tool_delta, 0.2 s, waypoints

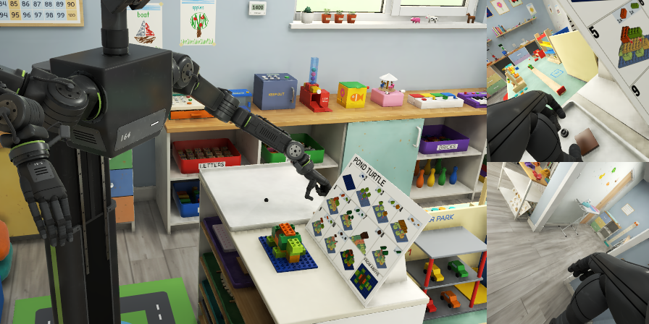R -305 489 811, -1 100 0, 63 0 -77, 81, tips 13 -10 103, 18 89 104, 3 90 105, -11 90 102, -24 88 86. L 307 854 1649, 2 96 -27, -100 1 -3, 27, tips 13 -12 91, 13 -67 92, 5 -37 62, -9 -34 56, -18 -33 50. Base. Camera 910, 2 40 92, 100 -5 0

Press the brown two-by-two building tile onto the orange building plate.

R500500500t500500500 L500500504500499500501t500500500i500500500m500500499r500500500l500500500 B500500500
